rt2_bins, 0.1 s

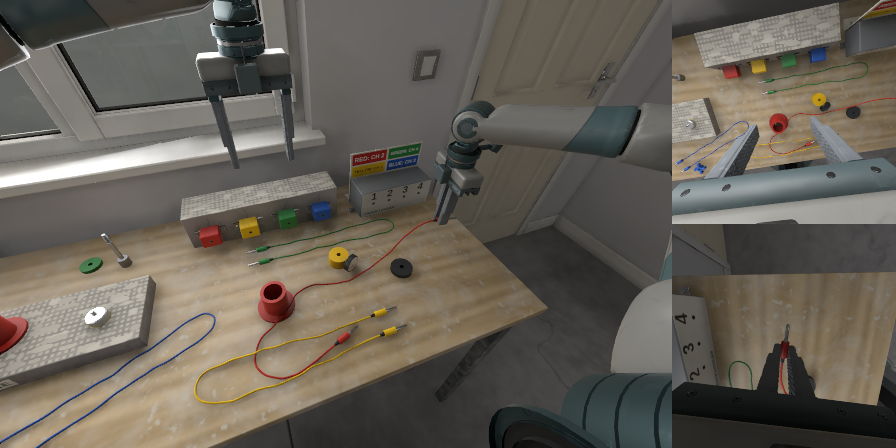R 556 -483 106, 0 0 -100, -99 16 0, 12. L 614 -60 338, 0 0 -100, -3 -100 0, 89. Base. Camera 133 -31 592, 69 -25 -68, -34 -94 0

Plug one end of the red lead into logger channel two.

0 131 131 127 128 128 141 255 119 125 117 128 128 114 157 128 128 128
